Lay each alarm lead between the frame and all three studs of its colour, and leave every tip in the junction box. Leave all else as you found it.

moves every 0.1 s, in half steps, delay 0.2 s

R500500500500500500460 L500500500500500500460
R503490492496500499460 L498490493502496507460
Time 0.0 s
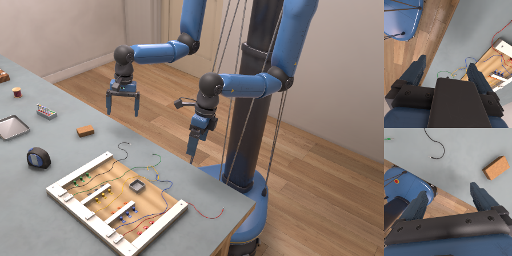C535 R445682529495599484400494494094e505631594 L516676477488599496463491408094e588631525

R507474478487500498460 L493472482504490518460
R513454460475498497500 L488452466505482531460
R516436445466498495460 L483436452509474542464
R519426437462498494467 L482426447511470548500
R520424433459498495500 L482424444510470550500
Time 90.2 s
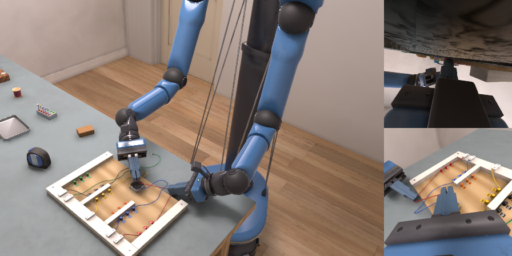C535 R470688447527539412404500471002e493660568 L496698448416547527469498405000e580664504

R499514502 L516452495
R500518500 L512468497
R500516500 L504486498
R500510500 L500496500
R500504500500500500511 L500498500
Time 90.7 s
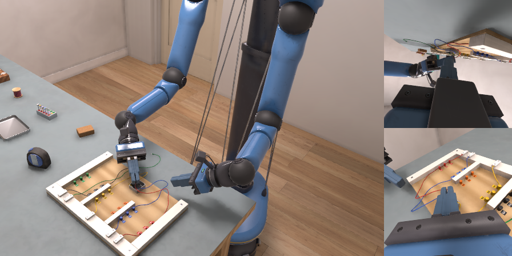C535 R469692447527539412404500471002e493660567 L499687446416547526469498405000e580664504

hold
hold
hold
hold
hold
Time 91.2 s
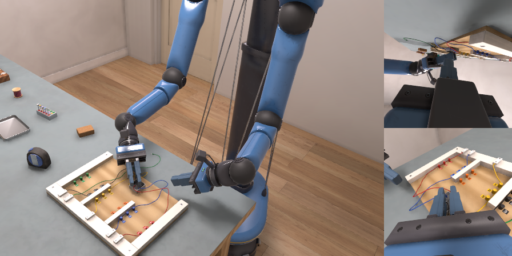C535 R469693447527539412404500471013e493659567 L499687446416547527469498405000e580664504

hold
R500498500 L499500504500500500540
R500490500 L493500520499498494540
R499480502 L485502541497496488540
R495470504500500503500 L474504568496496479540
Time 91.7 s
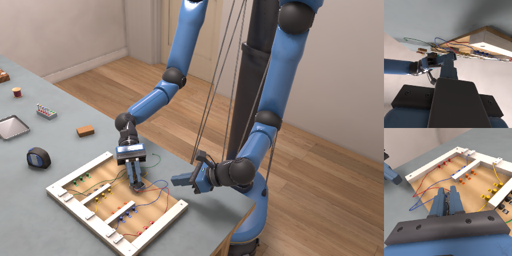C535 R469693447527539412404500471013e493659567 L499687446416547527469498405000e580664504

R490462507504500508487 L467506588493494472540
R475456514507498520500 L464506595493494470535
R458456523512498534500 L464506595494494471500
R443456530518498546500 L465506594493492472500
R432456534522498551500 L465508594493492472500
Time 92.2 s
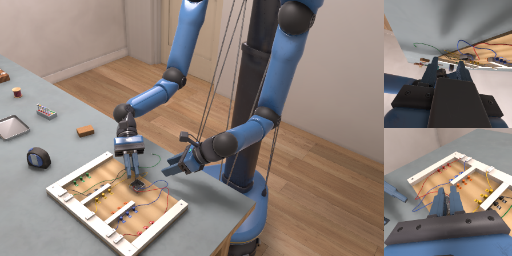C535 R466685448524544413405493470013e492660568 L492688465427565520473500404051e582667516

R428454536522498554500 L466508592494494471500
R427456538523498557500 L468506586496494472500
R427458538523498557500 L475504564497496480500
R427458538524498555500 L485502536498498489500
R427458538524498555500 L495500516
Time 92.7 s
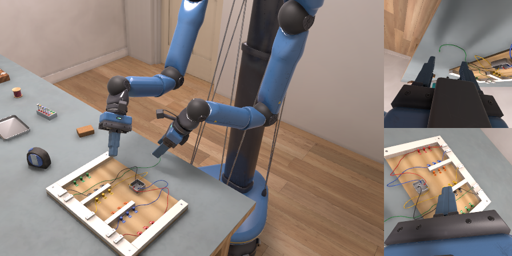C535 R448672458499565424418456463000e490658566 L482690490447584511480500402057e580667521

R428458536523498557500
R432462534521498553500
R440468530519498544500 L500500500
R461480519511500528500
R484492508504500511500
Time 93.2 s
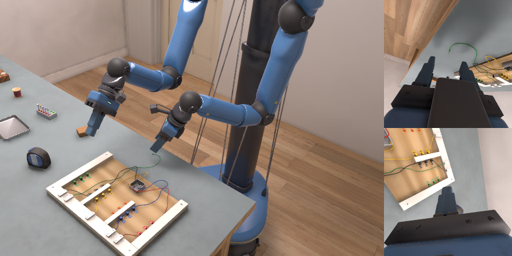C535 R428661468464570438449430450000e488657564 L480691495451587509481500402057e578667521

R496498502502500504500
R500498500
hold
hold
hold
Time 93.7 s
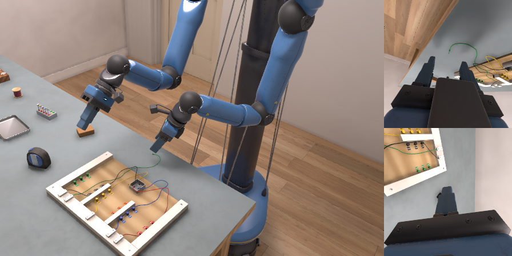C535 R423658471455568442458427446000e488657564 L480691495451587510481500402057e578667521

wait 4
R500500500 L500506500494504488460
L500514497489510474460
L500524497484514458460
L500528497479516447500
L500528497479518447464
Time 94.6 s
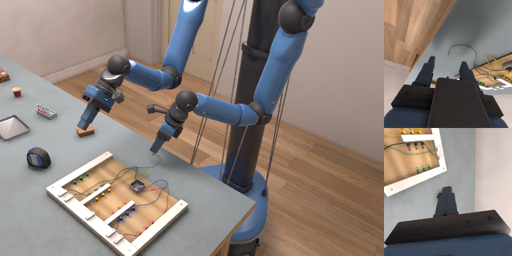C535 R423659471455568442458427446000e488657564 L480692495459591508477498403057e574666520

R502500501 L502526497481516451500
R502500501 L504524498489510462500
L501520498496506472500
L501516498500502483500
L500510500502500491484
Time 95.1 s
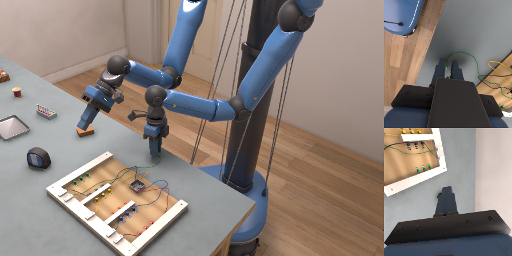C535 R423659471455568442458427446000e488657564 L480700494503600495462496408017e554660517

hold
hold
hold
hold
hold
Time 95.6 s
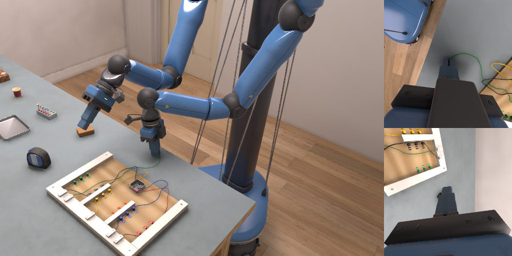C535 R423659471455568442458427446000e488657564 L481702495512599495461500408002e550658517

hold
L497496500496500512500
L494486505494506525500
L487480518499528532500
L480484530502554531500
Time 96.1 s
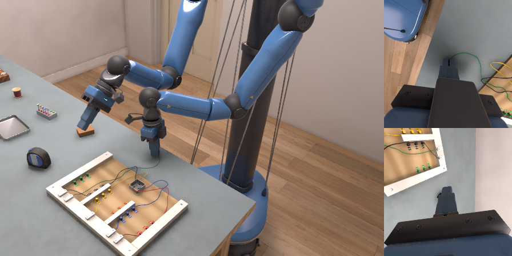C535 R423659471455568442458427446000e488657564 L480701494506600493460496408002e551658517

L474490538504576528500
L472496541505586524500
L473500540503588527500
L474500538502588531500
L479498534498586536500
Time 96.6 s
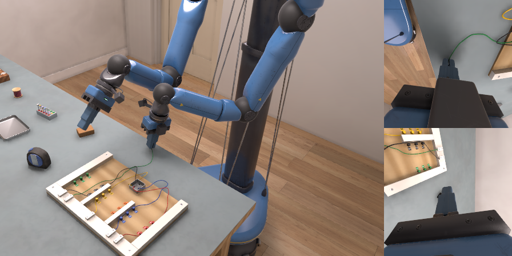C535 R423659471455568442458427446000e488657564 L474698504477597503417482447002e561663520

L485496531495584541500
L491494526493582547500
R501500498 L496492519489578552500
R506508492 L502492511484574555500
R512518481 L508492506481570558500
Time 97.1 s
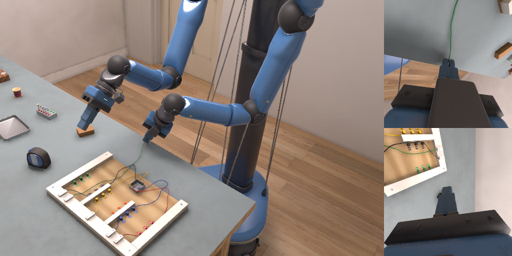C535 R423659471455568442458427446000e488657564 L469697512453584528418447521002e570665520

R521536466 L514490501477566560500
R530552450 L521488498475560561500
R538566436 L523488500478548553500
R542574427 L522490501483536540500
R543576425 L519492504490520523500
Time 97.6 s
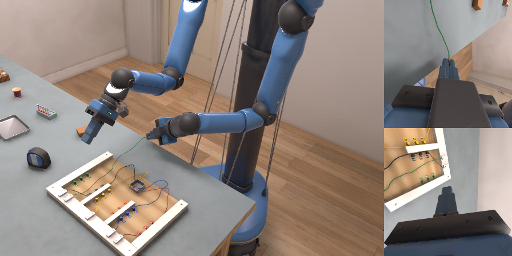C535 R428668462455568442458427446000e490656562 L473695513436560548483428567002e580667522

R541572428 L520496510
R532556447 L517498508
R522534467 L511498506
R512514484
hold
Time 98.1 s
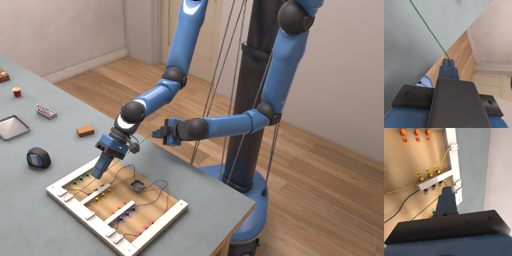C535 R438687444455568443458427446000e493652553 L478693514434553553502431572002e585668524

hold
hold
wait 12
R502500501
R498508503
R494518505
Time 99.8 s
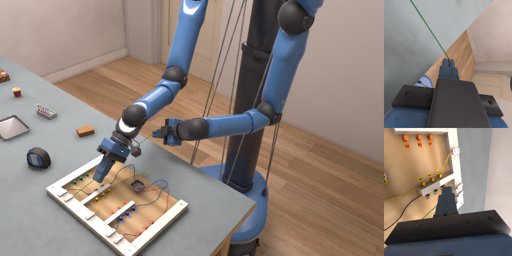C535 R439688443455568442458427446000e493651551 L478693514434553553502431572002e585668524

R488528509
R486534512
R483524512 L499500502
R481510516 L495500504
R476502515 L488500506
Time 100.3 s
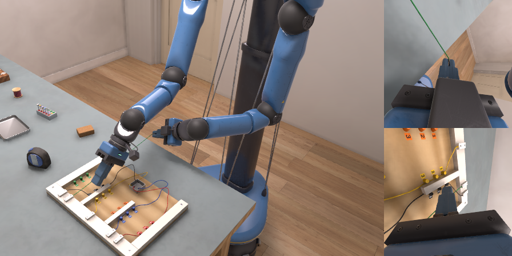C535 R437694444455568442458427446000e493652553 L478693514434553553502431572002e585668524

R472500514 L481500508
R470500510 L476500505
R470500507 L474500501
R469500505 L476500499
R470500503 L474500498
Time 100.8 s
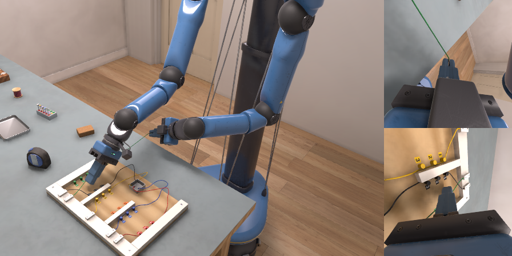C535 R430695448455568442458427446000e490652554 L474693515434553553502431572002e583667523

R470500500 L474500495
R472500497 L475500494
R474500495 L476500492
R476502495 L478500489
R480504493 L483502490
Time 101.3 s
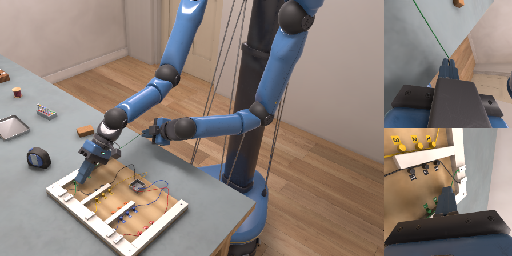C535 R422695448455568442458427446000e486650552 L467694514434553553502431572002e576666520

R488508493 L489506492
R491510496 L493508492
R494510495 L496508492
R495512496 L499512494
R496510495 L501514498
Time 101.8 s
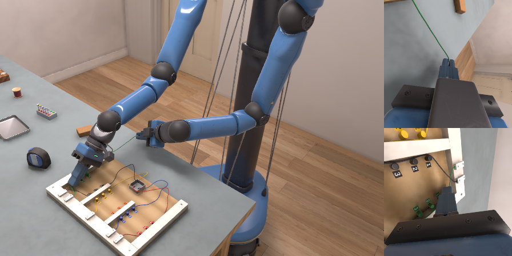C535 R417697446455568442458427446000e483646549 L462695512434553553502431572002e572665517

R502504494 L505510506
R509500492 L509506514
R516498489 L511504518
R520494490 L512502517
R524482501500500500500
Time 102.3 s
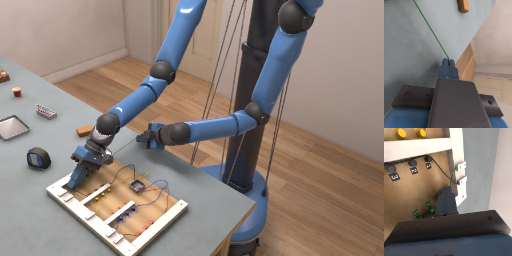C535 R417699445455568443458427446000e482645547 L463697512434553553502431572002e573666518

R528468509
R531466498 L502498504
R532472477
R529488461
R521504458
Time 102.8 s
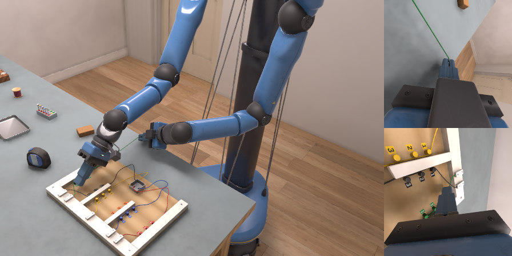C535 R424694444455568443458427446000e486648549 L464698514434553553502431572002e575666519

R511520471
R501526488
R498520499
R500506503
R504480508
